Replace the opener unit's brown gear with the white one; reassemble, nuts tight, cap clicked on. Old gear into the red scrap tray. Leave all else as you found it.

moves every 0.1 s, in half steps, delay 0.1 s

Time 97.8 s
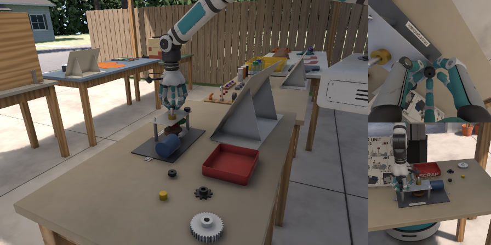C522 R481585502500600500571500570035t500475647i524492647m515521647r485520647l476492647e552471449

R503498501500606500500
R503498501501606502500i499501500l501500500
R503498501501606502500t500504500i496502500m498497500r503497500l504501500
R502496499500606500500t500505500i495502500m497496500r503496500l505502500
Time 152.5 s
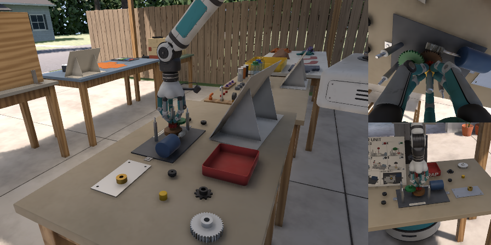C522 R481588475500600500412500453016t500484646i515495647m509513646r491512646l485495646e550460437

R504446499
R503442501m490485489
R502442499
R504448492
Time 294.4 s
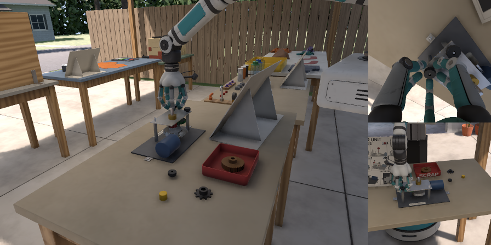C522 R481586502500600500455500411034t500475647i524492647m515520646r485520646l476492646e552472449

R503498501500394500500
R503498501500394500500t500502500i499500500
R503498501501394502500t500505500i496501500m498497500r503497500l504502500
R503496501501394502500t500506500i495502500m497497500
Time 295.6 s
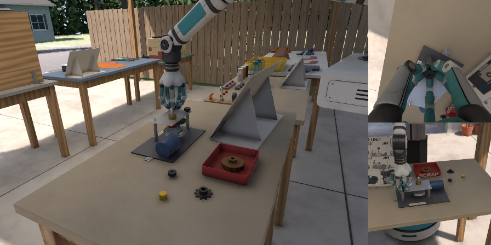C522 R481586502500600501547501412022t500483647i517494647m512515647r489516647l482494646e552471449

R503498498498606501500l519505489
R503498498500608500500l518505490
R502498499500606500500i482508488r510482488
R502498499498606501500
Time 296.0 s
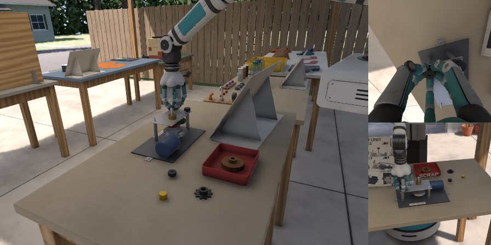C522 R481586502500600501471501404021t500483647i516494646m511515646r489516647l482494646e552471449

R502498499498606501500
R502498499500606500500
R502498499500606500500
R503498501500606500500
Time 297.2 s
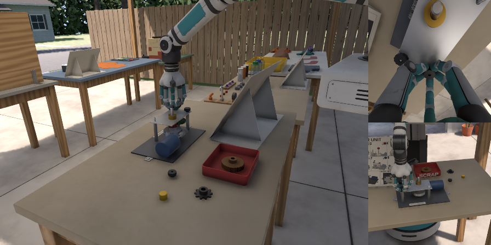C522 R481586502500600500451500587021t500483647i516494646m511515646r489516646l482494646e551472449

R504498502501606502500
R504498502500606500500
R504498502500606500500
R504498502500606500500
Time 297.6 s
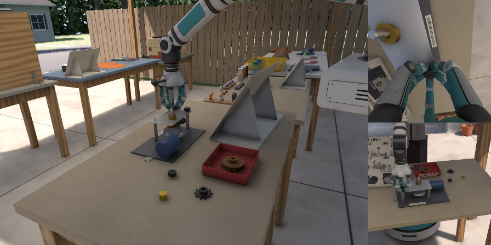C522 R480586502500600500526500596021t500483647i517494646m511515646r489516646l482494646e551472449

R506498501501608502500
R506498501501608502500
R506498501500606500500
R506498501498606501500
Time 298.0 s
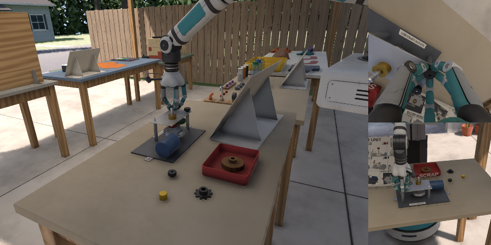C522 R480586502500600500587500550021t500483647i517494646m511515646r489516646l482494646e552472449

R506498501500606500500t500513493i486507491m490486491r508485491l514505492
R506496501500606500500t500505498i494503497m496495497r503494497l505502498
R504498499500606500500t500499500i501500500m500501500r500501500l499500500
R504498499500578500500
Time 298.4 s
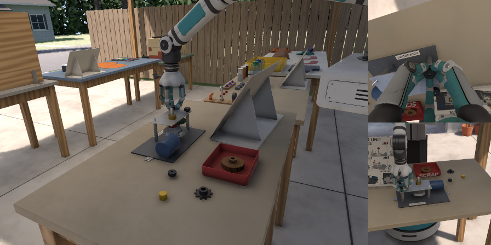C522 R481586502500600500597500474023t500482648i517494647m511516647r489517647l481494647e552472449

R504498499500536500500m500501500r499500500
Rt500500499i500500499r499500499l500500499
Rt500498499i502500499m501502499r498502499l498499499
R504498499500500500500t500493499i506499499m504505499r496505499l494498499
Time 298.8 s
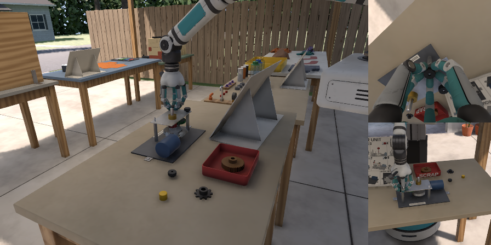C522 R481586502500600500591500459026t500480647i519493646m512517647r488518646l480494646e552472449

R504498499500498500500t500492499i507499500r497504500l494498500
R503496501500466500500t500496500i504499501m502502501r498502501l496499501
R503498501500424500500i501500501m500500501r500499501l499500501
R503498501500400500500t500502500l501500500
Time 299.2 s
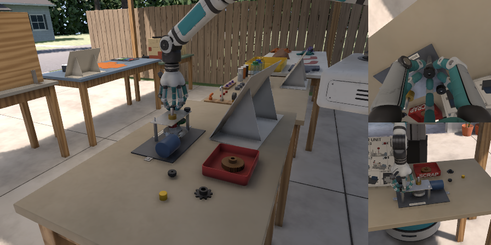C522 R481586502500600500599500484036t500474647i525492647m515521647r485521647l474492646e552472449

R503498501500394500500l502500500
R503498501500394500500
R503498501500394500500
R502496499500394500500
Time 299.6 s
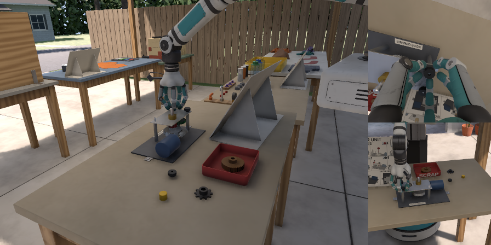C522 R481586502500600500581500558034t500475647i524492647m515520647r485520647l476492646e552472449

R502496499500394500500
R503498501500394500500
R503498501500394500500
R503498501500394500500
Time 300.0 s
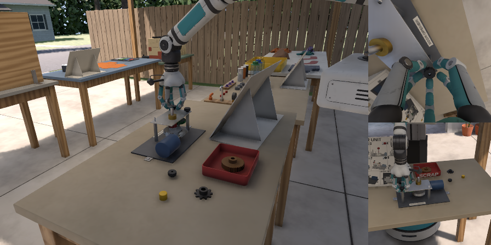C522 R481586502500600501517499599034t500475647i524492647m515520647r485520647l476492646e551472449

R504498499500394500500
R504498499500394500500
R503498501500394500500
R503498501500394500500
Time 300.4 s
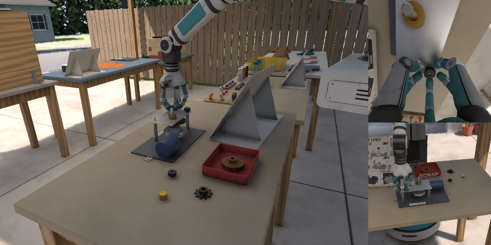C522 R481586502500600501442499582034t500475647i524492647m515520647r485520647l476492646e552471449

R503498501500394500500
R503498501500394500500
R503498501500394500500
R504498499500396500500
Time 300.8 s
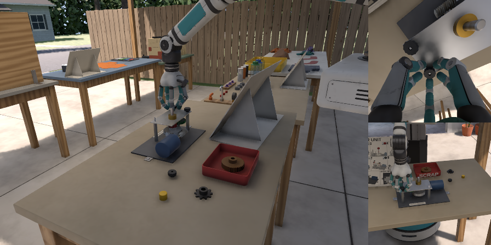C522 R481586502500600500402500517034t500475647i524492647m515520647r485520647l476492646e552472449

R504498499500396500500
R503498501500394500500
R503498501500394500500
R503496501500394500500
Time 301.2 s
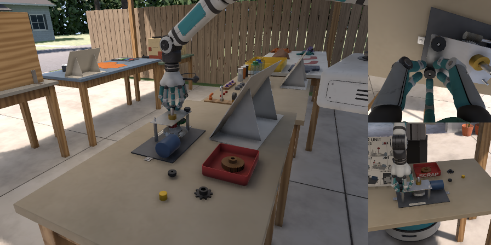C522 R481586502500600500417500444034t500475647i524492647m515520647r485520647l476492646e552472449

R503496501500394500500
R503498501501394502500
R502498499501394502500
R502498499502394499500
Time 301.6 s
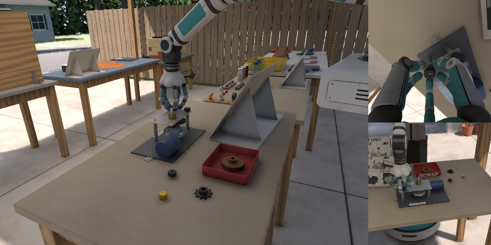C522 R481586502499600500481500402034t500475647i524492647m515520647r485520647l476492646e552472449

R504498499502394499500t500502500i498501500m498497500r502498500l501501500
R504498499500394500500t500505500i495501500m497495500r503496500l504502500
R503496501500398500500t500505500r503495500
R503498501500434500500t500505500i495501500m497495500r503495500l504501501
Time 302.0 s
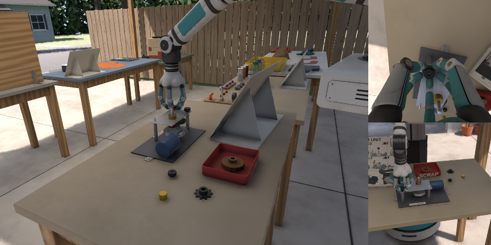C522 R481586502500600500555500416026t500479647i521493647m512517647r488517647l479493646e552472449

R503498501500474500500t500505500i495502500m496495500r504495500l504501500
Rt500500499i495502500m499499499r501500499l505502500
Rt500503498i496502498m497495497r504495497l504502498
R503500501499506503500t500509495i489504493m493489492r509489492l511504493
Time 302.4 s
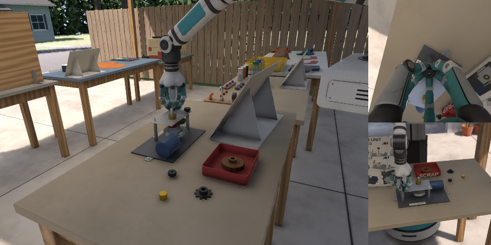C522 R481586502500600500564500423024t500480647i518494648m511516647r488516648l481494648e551472449

R503498501499540503500t500514493i483506488m489483488r513483488l518506488
R503498501500580500500t500514492i481506488m488482487r514482487l519506488
R503496501500600500500m488483488r513482487
R503496501500604500500t500513493i482507489
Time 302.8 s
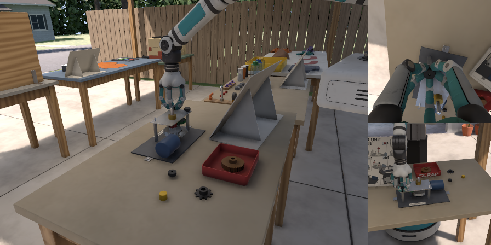C522 R481586502500600500521500402021t500482646i517493646m511515646r490515647l482495646e552472449

R503496501500606500500r511482488l518505490
R503496501500606500500m487483488
R503496501500606500500
R503496501500606500500
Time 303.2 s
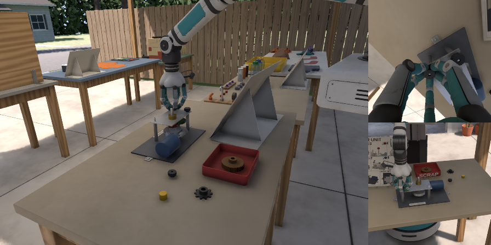C522 R481586502500600500447500415021t500482646i517494646m511515646r489515647l482494646e552472449

R503496501500606500500
R503496501501606502500
R503496501501606502500i483508489m488483488r511481487
R503496501498606501500
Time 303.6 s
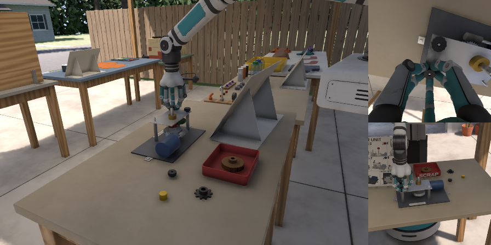C522 R481586502500600501403500477021t500482646i517494646m511515646r489515647l482494646e552471449

R503496501498608501500
R503496501500608500500
R503496501500606500500
R503496501500606500500
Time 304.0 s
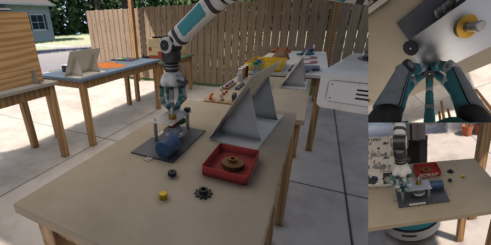C522 R481586502500600500415500553021t500482646i517494646m510515646r489515647l482494646e552472449

R504496502500606500500
R504496499500606500500
R504496499498606501500
R504496499499606503500
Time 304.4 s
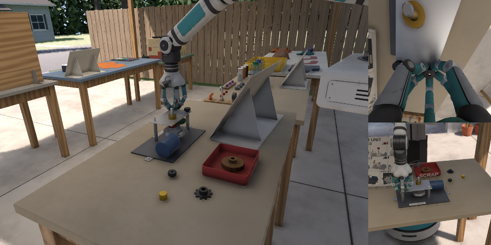C522 R481586502500600500477500597021t500482646i517494646m510515646r489515647l482494646e552472449

R504496499500606500500
R504496499500606500500
R504496499500606500500
R504496499500606500500
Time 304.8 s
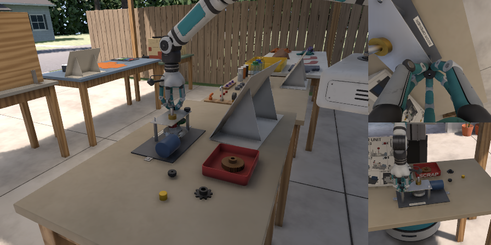C522 R481586502500600500552500586021t500482646i517494646m510515646r489514647l482494646e552472449

R504496499500606500500
R504496499500606500500
R504494499500606500500
R503494501500606500500t500508496i489505494m493489494r507489493l511504494
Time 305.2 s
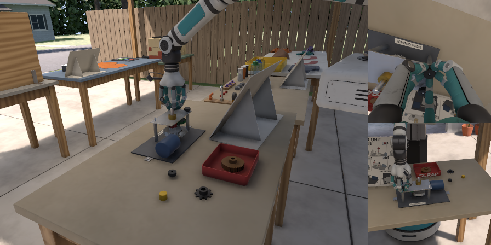C522 R481586502500600500597500524021t500482646i517494646m510515646r489514647l482494646e552472449

R503496501501606502500t500501499i498501499m499498499r501498499l502501499
R504496499501598502500t500499500i501500500m500501500r500501500l499500500
R504496499500562500500m500501500
R503496501500524500500t500500499i501500499m500501499r500500499
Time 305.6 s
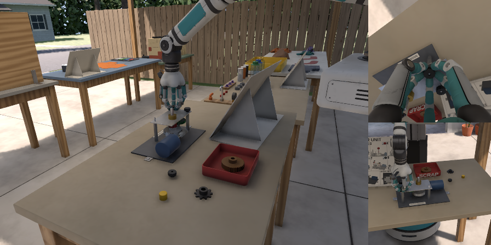C522 R481586502500600500592500461024t500480647i519493647m512516647r488516647l480494647e552471449

Rt500499499r499500499l500499499
Rt500496499i504499499m502503499r497502499l497498499
Rt500496500i503499500r497503499l496498499
R503498501500486500500t500498500r498502500l497499500
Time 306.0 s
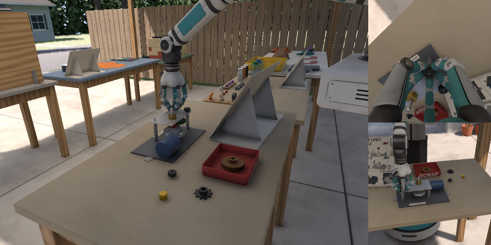C522 R481586502500600501591500459030t500476646i521492646m513518646r486518646l478492646e552471449

R502498499500448500500t500499501i502500501m502502501r499502501
R503498498500412500500
R504498499500398500500r500501500
R503498501500394500500
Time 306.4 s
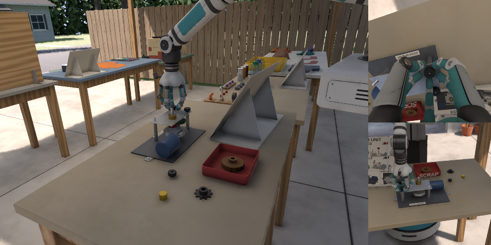C522 R481586502500600501599500511033t500475647i523492646m514520647r485520647l476492646e552471449

R503498501500394500500
R503498501500394500500
R503498501500394500500
R503498501500394500500
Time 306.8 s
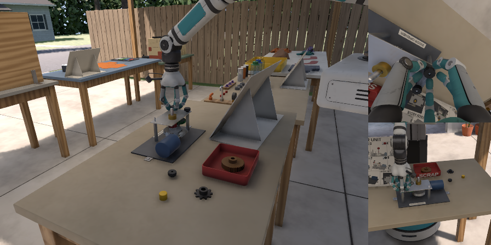C522 R481586502500600501562500578033t500475647i523492647m514520647r485520646l476492646e552471449

R504498499500394500500
R504498499500394500500
R503498501500394500500
R503498501500394500500
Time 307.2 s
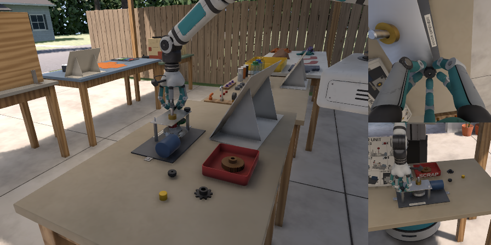C522 R481586502500600500489500599034t500475647i523492647m514520647r485520646l476492646e552471449

R503498501500394500500
R503498501500394500500
R503498501500394500500
R503498501500396500500
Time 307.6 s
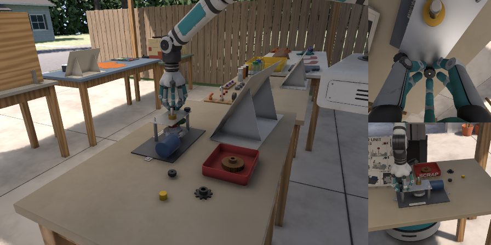C522 R481586502500600500422500563034t500475647i523492647m514520647r485520646l476492646e552472449

R503496501500396500500
R504496499500394500500
R503498501500394500500
R503498501501394502500
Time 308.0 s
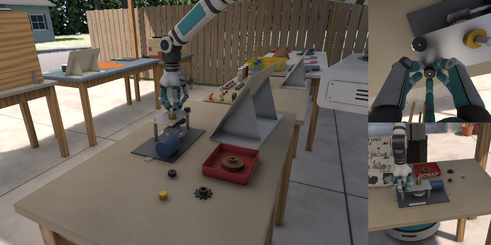C522 R481586502500600500400500491034t500475647i523492647m514520647r485520646l476492646e552472449

R502498499501394502500
R503496501502394499500
R504498499502394499500
R502498499500394500500
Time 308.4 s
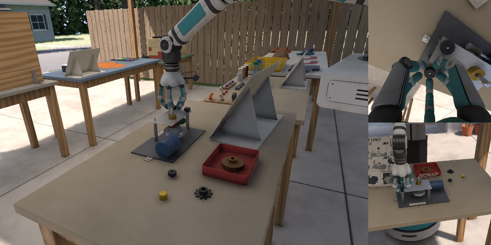C522 R481586502500600500436500423034t500475647i523492647m514520647r485520646l476492646e552472449

R502498499500394500500
R503498501500394500500
R503498501500394500500m500499500l499500501
R503498501500394500500t500504500i497501500m498497500r502497500l502501501
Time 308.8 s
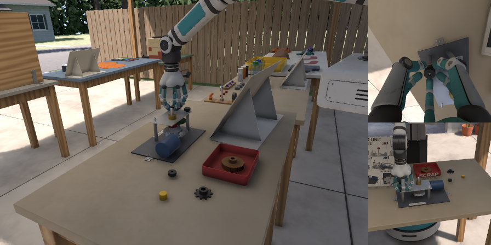C522 R481586502500600500508500400034t500475647i523492647m514520647r485520646l476492646e551472449

R504498499500394500500t500505500i495502500m497496500r503496500l504502500
R504496499501410502500t500505500m497496500l505502500
R503496501501450502500t500505500i495502500m497496500r503496500l505502500
Rt500505500i495502500m497495500r503496500l505502500
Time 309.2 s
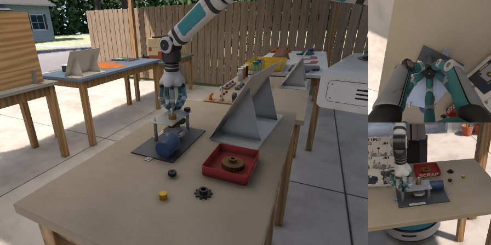C522 R481586502500600501564501423025t500480647i519494647m512516647r488517647l480493647e552471449

Rt500502499i497500499m498497499r501498499l502501499
Rt500507496i490502495m494491494r506492495l509503495
R503500501498516501500t500512493i484505490m490485489r510486490l516505490
R503498501498556501500t500515492i481506488m488483487r512484488l520507488
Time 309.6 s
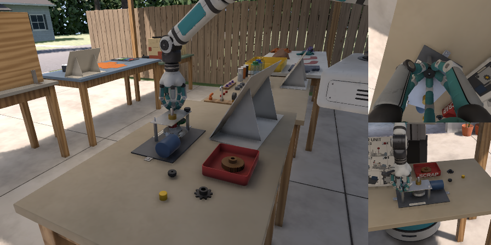C522 R481586502500600500561500421022t500482647i517494647m511515647r489516646l482494646e552472449

R503498501500592500500t500514492l518506489
R502496499500606500500i482507489
R502496499500606500500
R503496501500606500500
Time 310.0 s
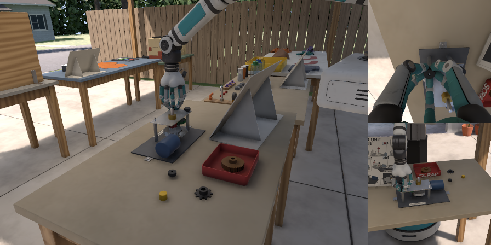C522 R481586502500600500494500400021t500482646i517494646m511515647r489516646l482494646e552472449

R503496501500608500500
R503496501500608500500
R503496501498608501500
R503496501499608503500
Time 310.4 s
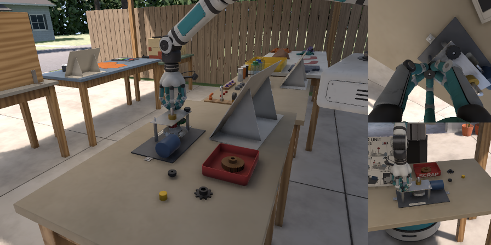C522 R481586502500600500425500434021t500482646i517494646m511515647r489516646l482494646e552472449

R503496501501608502500
R503496501500606500500i483508489r510483489
R503496501500606500500
R503496501500608500500
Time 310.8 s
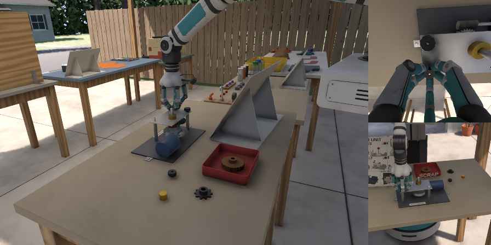C522 R481586502500600500400500507021t500482646i517494646m511515647r489515646l482494646e552471449

R503496501500608500500
R503496501498606501500
R504496502498606501500
R504496502500608500500
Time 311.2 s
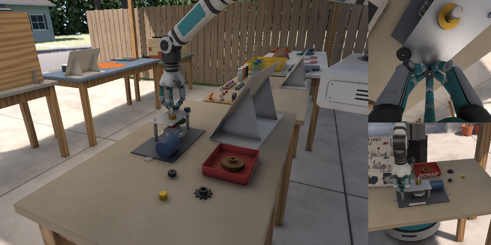C522 R481586502500600500434500576021t500482646i517494646m511515647r489515646l482494646e552472449

R504496502500608500500
R503496501501608502500
R504496502500606500500
R506496501500606500500
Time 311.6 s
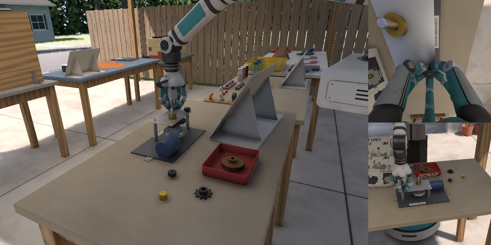C522 R481586502500600500507500600021t500482646i517494646m511515646r489515646l482494646e552472449

R506496501500608500500i482509488m489483488r509483489l517507490
R504496499500594500500
R504496499500554500500
R504496499500518500500
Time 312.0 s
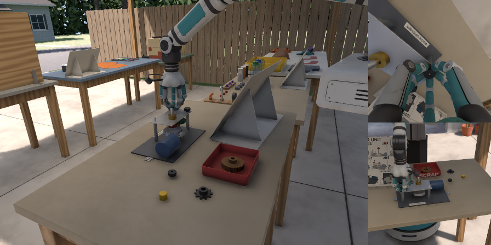C522 R481586502500600500564500576021t500482646i517495646m511514646r489515646l482494646e552472449

hold
R504496499500500500500
hold
R504496499500504500500
R504496499500520500500
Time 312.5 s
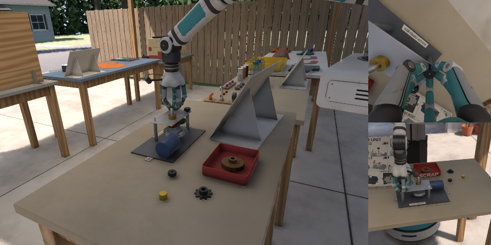C522 R481586502500600500566500575021t500482646i517495646m511514646r489515646l482494646e552472449

R504496499500532500500
R504496499500538500500
R504496499500540500500i482508488m487485488l517505490
R504496499500540500500
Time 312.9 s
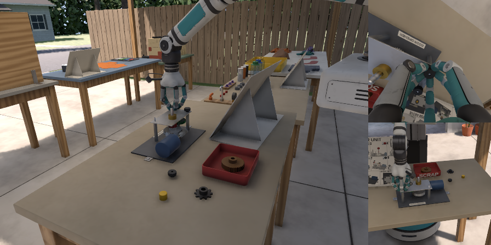C522 R481586502500600500583500555021t500482646i517495646m512514646r490516646l482495646e552472449

R504496499500540500500
R504496499500540500500
R504496499500540500500m486485488r507482489l517503490
R504496499500540500500
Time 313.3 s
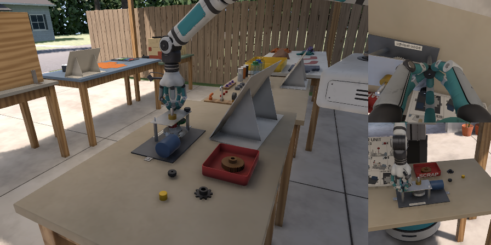C522 R481586502500600500596500529021t500482646i517494646m512514646r490516646l482495646e552472449

R504496499500536500500
R504496499500528500500
R503496501500518500500i482510488m484487488r506481489l517502491
R503496501500514500500
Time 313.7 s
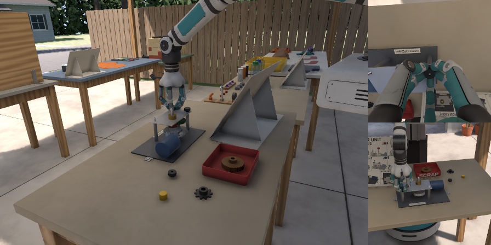C522 R481586502500600500600500510021t500482646i517494646m512513646r491516646l482496646e552472449

R504494499500514500500r505481489l517501491
R504496499500516500500
R503496501500518500500i483511488r504481489l518500491
R503494501500528500500
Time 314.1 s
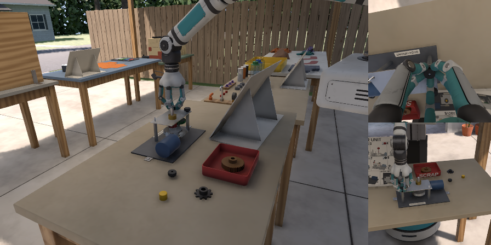C522 R481586502500600500600500500021t500482646i517494646m512513646r491516646l482496646e552472449

R503498501500498500500t501514492i483512488m483488488r504480489l518499491
hold
hold
hold
